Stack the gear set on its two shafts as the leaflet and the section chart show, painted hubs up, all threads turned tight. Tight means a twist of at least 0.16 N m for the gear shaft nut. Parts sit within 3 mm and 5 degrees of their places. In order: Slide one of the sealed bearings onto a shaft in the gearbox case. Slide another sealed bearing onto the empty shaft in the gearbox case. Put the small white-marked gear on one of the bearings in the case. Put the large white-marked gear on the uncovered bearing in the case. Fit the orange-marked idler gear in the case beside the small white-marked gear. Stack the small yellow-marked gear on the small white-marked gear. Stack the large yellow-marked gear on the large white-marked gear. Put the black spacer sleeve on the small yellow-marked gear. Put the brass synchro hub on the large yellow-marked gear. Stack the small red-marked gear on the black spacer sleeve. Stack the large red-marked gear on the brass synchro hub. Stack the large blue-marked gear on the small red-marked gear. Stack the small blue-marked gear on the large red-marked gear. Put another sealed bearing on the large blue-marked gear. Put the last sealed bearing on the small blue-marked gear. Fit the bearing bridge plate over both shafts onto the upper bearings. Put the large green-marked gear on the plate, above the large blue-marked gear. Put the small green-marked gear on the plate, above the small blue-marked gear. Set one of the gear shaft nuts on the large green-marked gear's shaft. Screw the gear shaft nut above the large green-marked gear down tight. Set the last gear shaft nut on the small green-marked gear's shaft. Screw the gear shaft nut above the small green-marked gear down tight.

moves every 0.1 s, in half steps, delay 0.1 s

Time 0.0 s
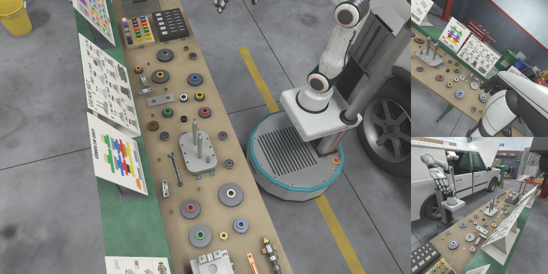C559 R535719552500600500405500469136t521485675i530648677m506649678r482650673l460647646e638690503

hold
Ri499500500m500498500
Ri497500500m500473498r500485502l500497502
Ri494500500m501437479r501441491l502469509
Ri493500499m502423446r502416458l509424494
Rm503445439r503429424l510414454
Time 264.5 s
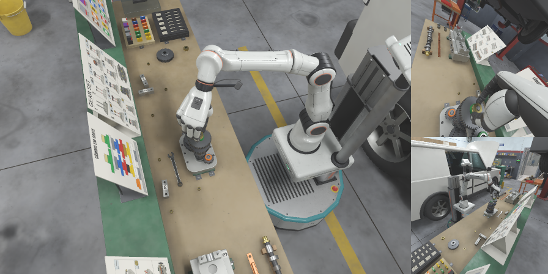C559 R495757408500600500457500410010t521544677i522589679m509562606r486557594l470555584e605714452

Rt502515494i503480493m500499495r500500496l501500496
Rt502522493i504476492r500500496l501501496
R502498503500518500500m500500495r500500496l501501496
R502498503500546500500m500500495r500500496l501501496
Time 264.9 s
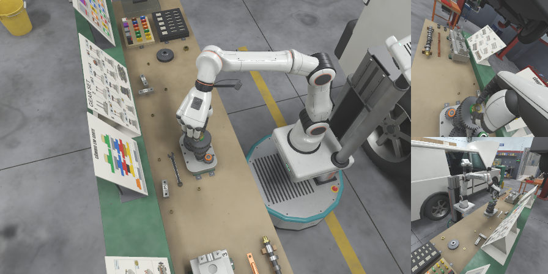C559 R495758408500600500455500411009t522544676i522586678m509562601r486557590l470556581e605714452

R502498503500564500500r500500496
R504498502501568502500m500500496r500501496l500501497
R504498502501566502500m500500496r500501496l500501497
R502498503501564502500
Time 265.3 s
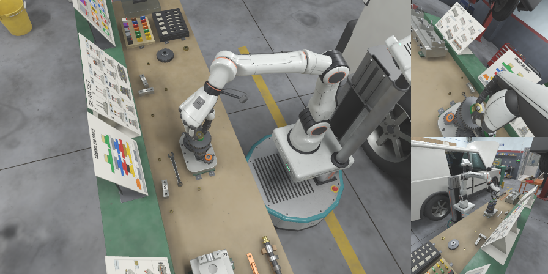C559 R495758408501600500420501440008t520545676i522587679m509562596r486557585l470557576e616712452

R502498503501562502500t504520494i504476492m500500496r500501496l500501497
R504498502501562502500m500500496
R504498502501562502500
R504498502503564500500m500501498r499502498l500501499
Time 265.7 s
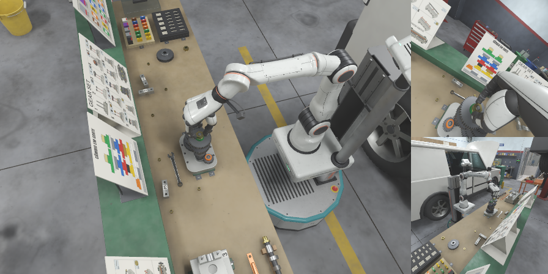C559 R495758408500600499401500484008t521545676i523587679m509562591r486558581l469559573e623712452

R504498502503572500500
R504498502503580500500
R504498502503582498500
R504498502503584498500
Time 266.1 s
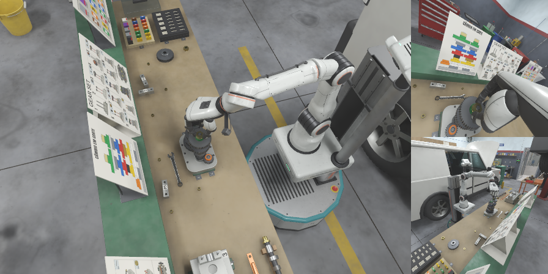C559 R495758408499600499408500540009t520545676i524587679m509563590r486560580l469560572e619712450

R504498502503578498500
R504498499502546496500t508520494m500501499r500501499
R504498502502514496500
hold
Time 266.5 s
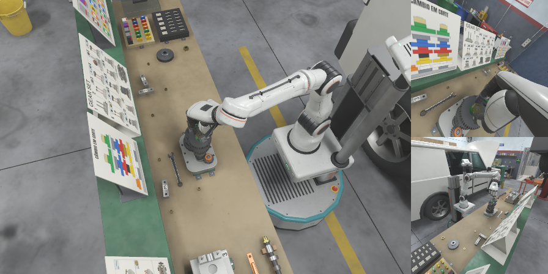C559 R494758408499600499435500576009t516545676i524587679m509564589r486560580l469560572e608715441

R506498501t511521494
hold
hold
Rt507515496i501483494
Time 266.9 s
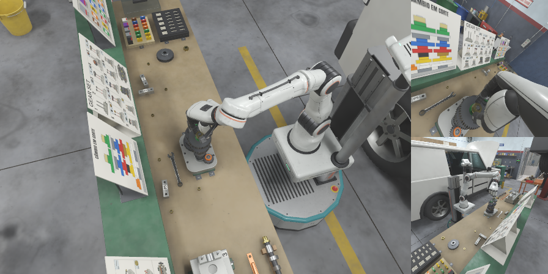C559 R494758408499600500434499575010t518545676i524588679m509564589r486561579l469560572e607715441

Rt502504499i500495499
Rt500499500i500501500
Rt500498500i500501500
Rt500498500i500501500
Rt500497500i500501499
Rt500494500i499505499m500499503r500499502l500499502
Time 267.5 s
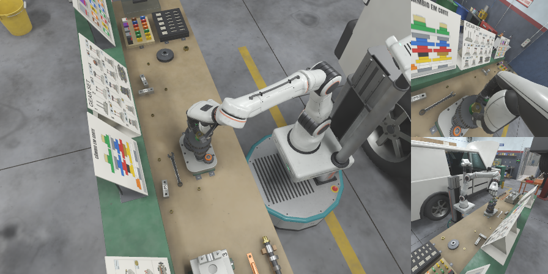C559 R495758408500600500434500575014t518543676i524591679m509564589r486561579l469560572e607715441

Rt502493500i498508498m500498509r500499505l501498505
R501498502m500497511r500498505l502496506
Rt503498501i499502500m499499510r500498509l501499505
Rm499500507r500499506l500500505
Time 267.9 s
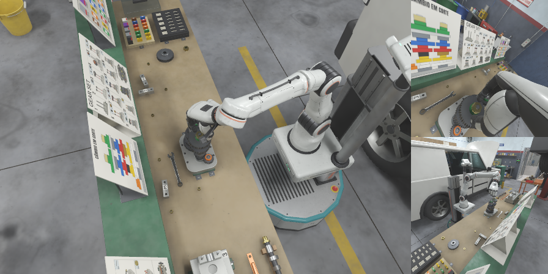C559 R495758408500600500434500575023t520536676i522599677m509561599r486559585l470556577e607715441

Rm500500503r500500505l500500504
Ri499498500m500501503r500500503
Rr500500503l500500502
Rr500499502l501500502
R502494503m500500501r500499502
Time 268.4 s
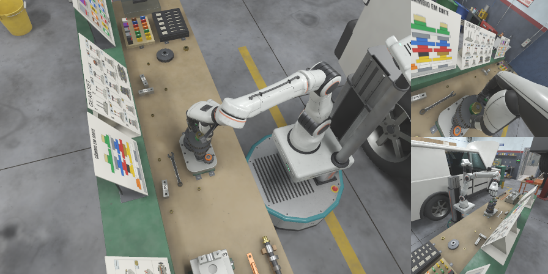C559 R495758408500600500434500575023t521536677i521598678m509562604r486558592l469556582e607715440

R502482503l501499501
R506468508l500499501
R513462523
R517464545
